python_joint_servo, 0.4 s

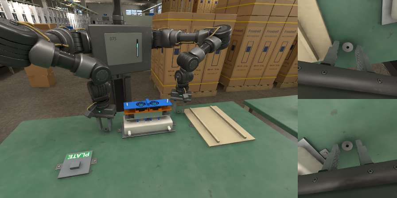R joints 100 27 -123 133 -63 -12 -134, 371 -208 27, 0 0 -100, -58 -82 0, 38. L joints 99 29 -119 125 -65 -8 139, 414 210 27, 0 0 -100, -68 -73 0, 38. Torso joints 691. Base. Camera 919 -281 472, -76 43 -48, 48 88 2
right.servo_j([1.748, 0.471, -2.141, 2.329, -1.101, -0.203, -2.335])
right.gripper.move(0.038)
left.servo_j([1.723, 0.508, -2.080, 2.177, -1.134, -0.132, 2.427])
left.gripper.move(0.038)
torso.move(0.691)
base.move(0.000, 0.000, 0.000)

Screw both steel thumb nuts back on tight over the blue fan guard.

right.servo_j([1.719, 0.468, -2.156, 2.307, -1.088, -0.233, -2.356])
left.servo_j([1.694, 0.501, -2.090, 2.155, -1.123, -0.155, 2.411])
torso.move(0.692)
